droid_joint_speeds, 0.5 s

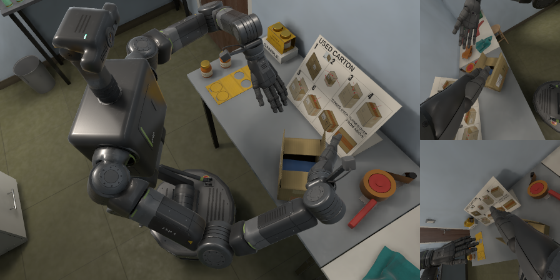R joints 59 21 -24 75 94 -87 62, 526 -46 389, -50 85 -14, 76 36 -55, 28, tips 55 104 74, 26 141 101, 4 153 102, -17 145 97, -40 122 86. L joints 72 52 -52 119 87 -89 19, 385 164 324, -18 6 -98, -69 71 17, 28, tips 55 -104 74, 27 -143 96, 4 -150 106, -18 -144 97, -40 -123 85. Torso joints 357. Base. Camera 394 -469 1123, -16 48 -86, 99 9 -14

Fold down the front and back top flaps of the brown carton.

[0.00, 0.01, 0.01, -0.01, 0.01, -0.01, -0.02, 0.70, 0.000, 0.000, 0.000, 0.000, 0.000, 0.000, 0.000, 0.000, 0.000, 0.000, 0.000, 0.000, 0.000, 0.000, 0.000, 0.01, -0.03, -0.01, -0.01, -0.01, -0.01, 0.02, 0.71, 0.000, 0.000, 0.000, 0.000, 0.000, 0.000, 0.000, 0.000, 0.000, 0.000, 0.000, 0.000, 0.000, 0.000, 0.000, 0.000, 0.016, -0.094, 0.188]
